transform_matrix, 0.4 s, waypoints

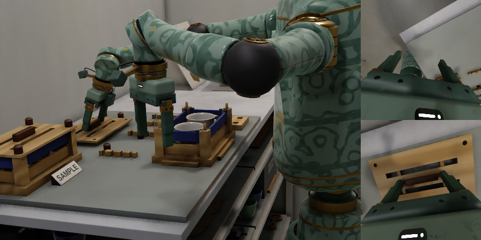R 721 -228 53, 34 -6 -94, -17 -99 1, 98. L 400 336 180, 0 0 -100, 65 -76 0, 96. Base. Camera 165 1401 500, 16 -95 -26, -99 -15 -5
right matrix: 0.925 -0.171 0.338 0.721 -0.159 -0.985 -0.064 -0.228 0.344 0.005 -0.939 0.053; gripper: 0.098
left matrix: 0.756 0.655 -0.002 0.400 0.655 -0.756 -0.003 0.336 -0.003 0.001 -1.000 0.180; gripper: 0.096
base: 0.000 0.000 0.000

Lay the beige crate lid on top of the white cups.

right matrix: 0.925 -0.171 0.340 0.721 -0.162 -0.985 -0.056 -0.229 0.344 -0.003 -0.939 0.048; gripper: 0.058
left matrix: 0.756 0.655 -0.001 0.400 0.655 -0.756 -0.003 0.336 -0.003 0.001 -1.000 0.180
